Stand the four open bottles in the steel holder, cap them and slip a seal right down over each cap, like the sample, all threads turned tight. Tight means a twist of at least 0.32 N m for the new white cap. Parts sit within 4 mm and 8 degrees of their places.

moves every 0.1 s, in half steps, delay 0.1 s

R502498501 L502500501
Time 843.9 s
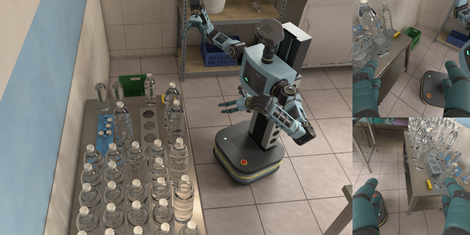C546 R533758664492551414401487501112t519434631i519566631m481566631r481434631e569797731 L577767534457560568580490560112t519566631i519434631m481434631r481566631e659784499

R502496501 L502496501
R502488501e500490500 L502488501e500490500
R502478501e500478500 L502476501e500478500
R502464501e500466500 L502464501e500464500
R504452501e500454500 L502452501e498456499
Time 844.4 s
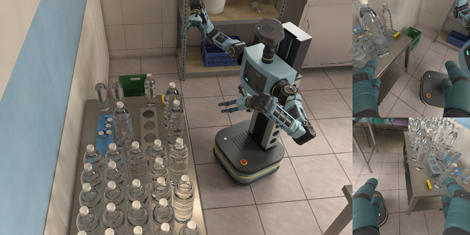C546 R533757664492551414401488501112t519434631i519566631m481566631r481434631e569795731 L576766534457560568580490560112t519566631i519434631m481434631r481566631e659782499

R504440501e500440500 L502440501e496446501
R503430499e499430502 L502430501e494438500
R503436499e499436502 L502436501e496440499
R502440501e500440500 L502442501e498444499
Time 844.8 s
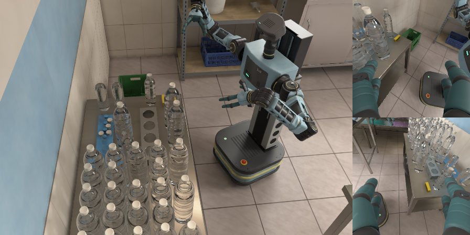C546 R533748664492551414401488501112t519434631i519566631m481566631r481434631e569786731 L576757534457560568580490560112t519566631i519434631m481434631r481566631e658774499

R502442501e500442500 L502442501e498446499
R502440501e500440500 L502440501e498444499
R502440501e500440500 L504440499e500440500
R502440501e500440500 L504440499e500442500
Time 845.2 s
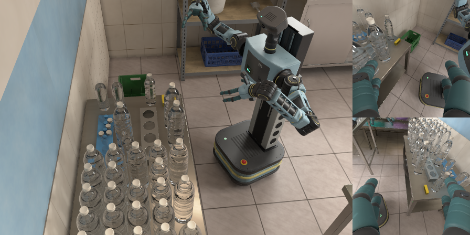C546 R533738664492551414401488501112t519434631i519566631m481566631r481434631e569776731 L576747534457560568580490560112t519566631i519434631m481434631r481566631e657765499

R502440501e500442500 L504440499e500442500
R502440501e500440500 L502440501e498440499
R502440501e500442500 L502440501e500440500
R502442501e500442500 L502442501e500440500
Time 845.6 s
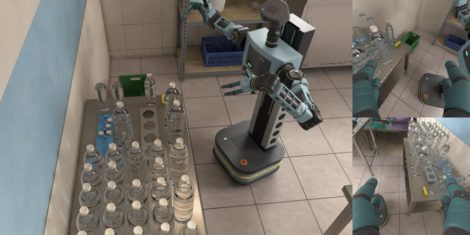C546 R533729664492551414401487501112t519434631i519566631m481566631r481434631e569767731 L577737534457560568580490560112t519566631i519434631m481434631r481566631e658755499

R504442501e500444500 L502442501e500442500
R504444501e500444500 L502444501e500444500
R504442501e500444500 L502444501e498444499
R503442499e500442500 L502442501e498444499
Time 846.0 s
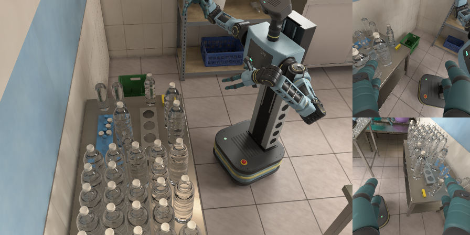C546 R533719664492551414401487501112t519434631i519566631m481566631r481434631e569757731 L576728534457560568580490560112t519566631i519434631m481434631r481566631e658746499

R503440499e500442500 L502442501e500442500
R503442499e500442500 L504442501e500442500
R502446501e500446500 L504446501e502444501
R502452501e500454500 L504452501e502450501
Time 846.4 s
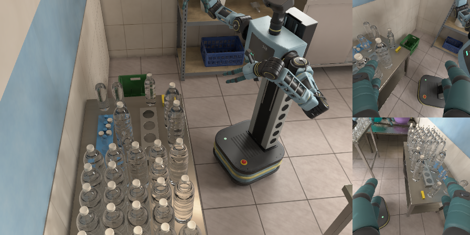C546 R533710664492551414401488501112t519434631i519566631m481566631r481434631e569748731 L576719534457560568580490560112t519566631i519434631m481434631r481566631e658736499

R502464501e501464498 L502462501e504458499
R502476501 L502476501e506470500
hold
hold
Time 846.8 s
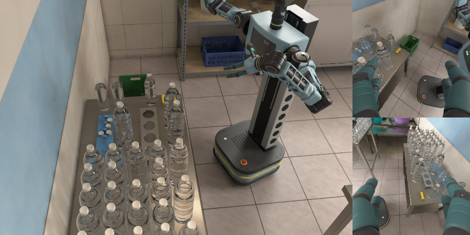C546 R533703664492551414401487502112t519434631i519566631m481566631r481434631e569742731 L576712534457560568580490560112t519566631i519434631m481434631r481566631e658729499

R504496501
hold
hold
R500504494493498489500t500512500i500488500m500488500r500512500 L500502500509492492500t500488500i500512500m500512500r500488500
R493510483483496474500 L494508500520482483500
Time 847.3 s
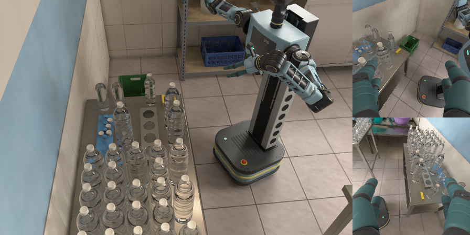C546 R533703664492551414401488501112t519434631i519566631m481566631r481434631e569741731 L576712534457560568579490560112t519566631i519434631m481434631r481566631e659728499

R482524465467494444500t500511500i500489500m500489500r500511500 L485516500542466465500t500489500i500511500m500511500r500489500
R473534447454490419500t500510499i500490499m500490499r500510499 L477522501562452448500t500489499i500510499m500510499r500490499
R465540437444488397500t500511500i500490500m500490500r500510500 L468520501580442437500t500489500i500511500m500511500r500489500
R460538433442486385500t500504500i500498500m500498500r500502500 L464516501591438432500t500499500i500501500m500501500r500499500
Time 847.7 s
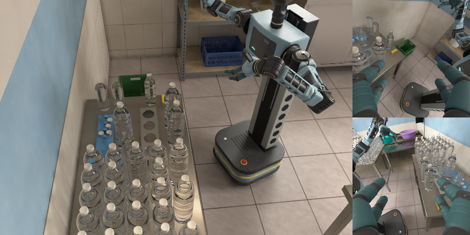C546 R530707658510535407402519497086t519450631i519551631m481551631r481449631e569745730 L574714534454552573562460567086t519550631i519448631m481448631r481552631e661730499

R456536432443484380500t500509500i500485500m500485500r500515500e501534490 L460508500597438432500t500491500i500516500m500516500r500484500
R455532429449484375500t500503500i500496500m500496500r500504500e497528489 L456500501601440433500t500497500i500504500m500504500r500496500
R452532426456482373500 L453492498604442434500
R451532422463478371500t500507499i500491499m500491499r500509499 L451486495608446435500t500493499i500510499m500510499r500490499
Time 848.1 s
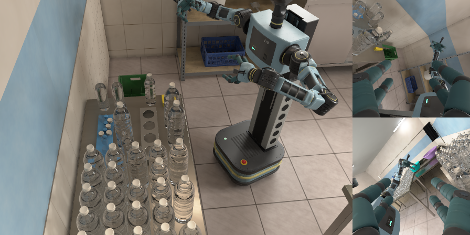C546 R524711646528492404436572474068t519458631i519542632m481542632r481458632e570751728 L566715535444530577516412545069t519543631i519458632m481458632r481542632e665732499

R451532415469474371500t500499500i500501500m500501500r500499500 L448482492610450436500t500500499i500499500m500499500r500501500
R453532408474468368500 L447480490613454439500t500501500
R458532399482464369500t500496500i500504500m500504500r500496500 L446478485615456440500
R465530392488458371500 L447478483617460442500
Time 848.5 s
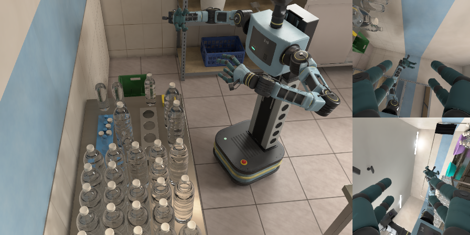C546 R516716633523456413503589455068t519458631i519542632m481542632r481458632e566757723 L557712533429506570476404484067t519542631i519459631m481459631r481541631e668734500

R475528385496454373500 L450480480619464443500
R485526380502450373500 L451482476622466446500
R494524379510448373500 L451488474623468448500
R502520381518448376500 L452492472624470451500
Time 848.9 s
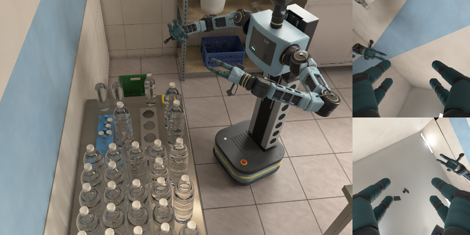C546 R511720617509443419564566461070t519457631i519543631m481543631r481457631e561765714 L549709530417491555461439431070t519543631i519457631m481457631r481543631e669734500

R506514393524450376500 L455500471626472453500
R508508406529454375500 L456506472625472455500
R505502430532462372500 L461514471626470458500
R498496453532472370500 L465520472626470460500
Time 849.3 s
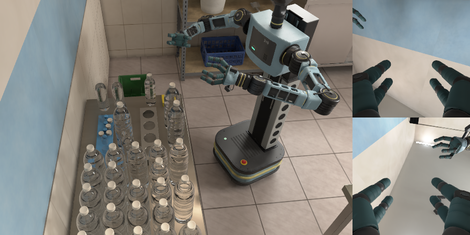C546 R510723596494453412600500493070t519457631i519543631m481543631r481457631e555763709 L539709524405485528469519407070t519543631i519457631m481457631r481543631e667732499

R488490479529484369500 L469532471625466462500e475464500
R479484502525494367500 L473542473625464462500
R471482520517506367500 L477552474625462462500
R466482533508518366500 L484558478625460464500
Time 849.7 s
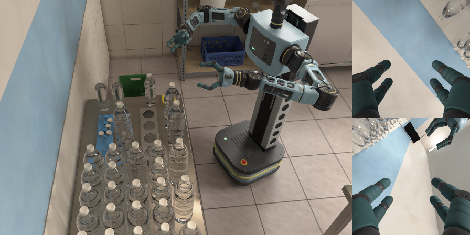C546 R508722592478479405575434497070t519457631i519543631m481543631r481457631e551747713 L534714518400495502495580441070t519543631i519457631m481457631r481543631e664725499

R467490538500528366500 L491564482624454466500
R473496538496534367500 L498568487621450467500e458488501
R482508532493538370500 L506572489620442466500
R487514527490540377500e494476492 L509570490611442468500e466488500
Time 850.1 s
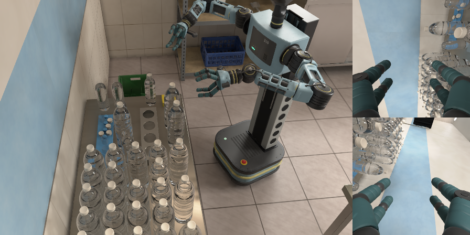C546 R501721598457505410508401491070t519457631i519543631m481543631r481457631e553732717 L532726514404521482519598508070t519543631i519457631m481457631r481543631e658724499

R495514517494530412500 L512550495579454476500
R499508510497518451500 L509528499542474486500
hold
hold
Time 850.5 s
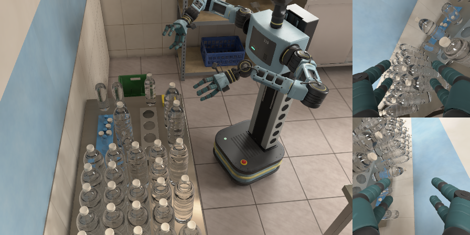C546 R500724601450524417461408497070t519457631i519543631m481543631r481457631e552729717 L533734513413542474523582553070t519543631i519457631m481457631r481543631e652722500

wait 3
R502498501
R502496501 L504496501
hold
hold
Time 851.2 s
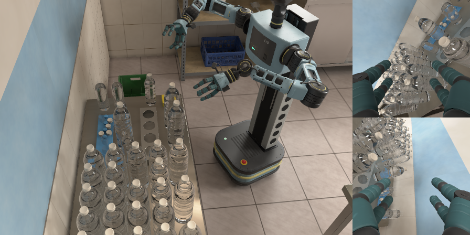C546 R500724601450525417460408497070t519457631i519543631m481543631r481457631e552729716 L534734513413542474524581553070t519543631i519457631m481457631r481543631e652722500

R504498501
hold
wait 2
R502516507497518461500 L510522501535476490500
R503532511494538425500 L521546500566450477500
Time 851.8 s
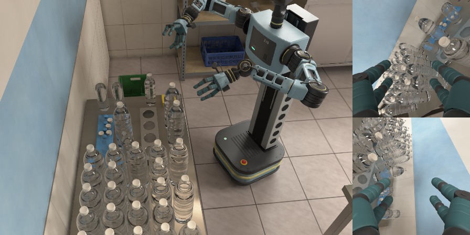C546 R500724601450525417460409497070t519457631i519543631m481543631r481457631e552729717 L534734513413543473524581553070t519543631i519457631m481457631r481543631e652722500

R508548513493558395500 L531560501590428466500
R517558514495570387500 L539558504596418461500e443482514
R530564511501578389500 L544546507593414458500e443482516
R543566511508584394500 L547532511585416457500e447480517
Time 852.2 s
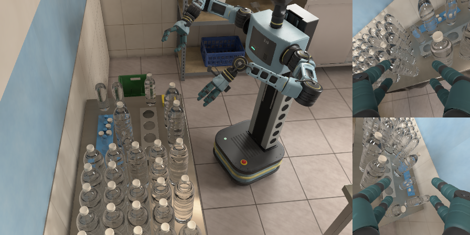C546 R501732603448551432420443519070t519457631i519543631m481543631r481457631e549728712 L539744513434570471506543590070t519543631i519457631m481457631r481543631e646721501

R557566514516588402500 L541518511566432464500e455484515
R563562513523588413500e462470413 L531508508546450473500
R557550512525574434500e471472424 L518502503526470483500
R546534508521556454500
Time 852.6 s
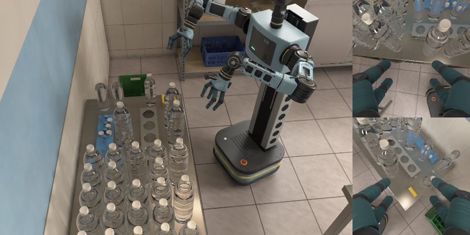C546 R509744606459582461419486557070t519457631i519543631m481543631r481457631e542725701 L545748514459589481476510597070t519543631i519457631m481457631r481543631e639718503

R527520506514534475500
R515508505
hold
hold
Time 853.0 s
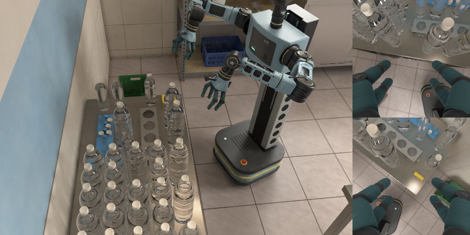C546 R514748607465590475430493571070t519457631i519543631m481543631r481457631e540722693 L546748514462591482472507596070t519543631i519457631m481457631r481543631e638718504

hold
hold
B505500502
B514500506
B525500510
